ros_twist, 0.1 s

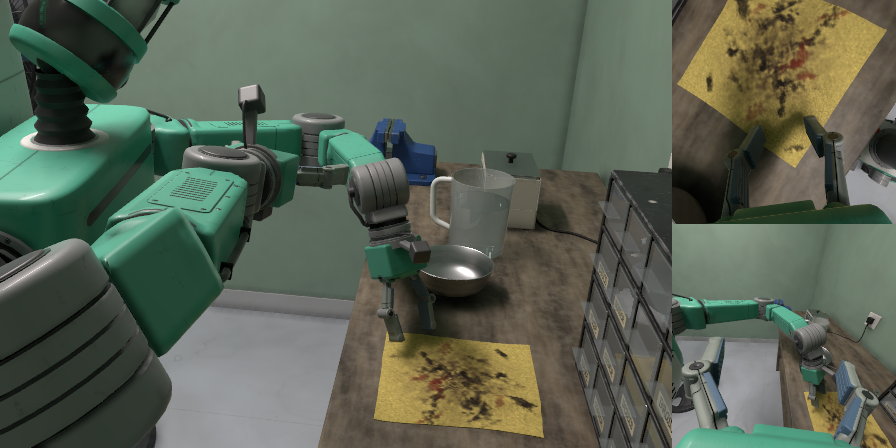R 319 -13 313, 25 95 -16, 96 -27 -11, 116. L 496 69 33, 25 -33 -91, -81 -59 -1, 50. Base. Camera 368 -843 579, 1 92 -39, 100 0 3

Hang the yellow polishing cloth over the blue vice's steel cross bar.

right_twist: {linear: {x: 0.000, y: 0.000, z: 0.000}, angular: {x: 0.00, y: 0.00, z: 0.00}}
right_gripper: {position: 0.116}
left_twist: {linear: {x: 0.002, y: -0.002, z: -0.029}, angular: {x: 0.00, y: 0.00, z: 0.00}}
left_gripper: {position: 0.050}
cmd_vel: {linear: {x: 0.000, y: 0.000}, angular: {z: 0.00}}
